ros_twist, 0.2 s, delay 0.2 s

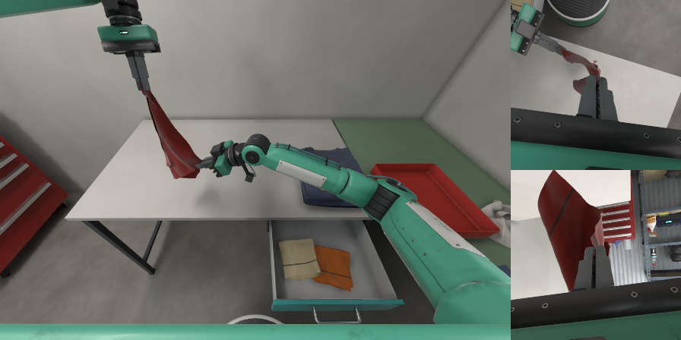R 588 180 1042, 19 87 -45, -98 18 -7, 2. L 628 288 1281, -36 -6 -93, -13 99 -2, 2. Base. Head 0 45. Camera 138 1 1469, 70 0 -71, 0 -100 0

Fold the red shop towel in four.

right_twist: {linear: {x: -0.008, y: -0.062, z: 0.033}, angular: {x: -0.32, y: 0.00, z: 0.02}}
right_gripper: {position: 0.000}
left_twist: {linear: {x: -0.017, y: 0.020, z: -0.022}, angular: {x: -0.07, y: 0.19, z: 0.56}}
left_gripper: {position: 0.000}
cmd_vel: {linear: {x: 0.000, y: 0.000}, angular: {z: 0.00}}
head: {pan: 0.00, tilt: 0.00}
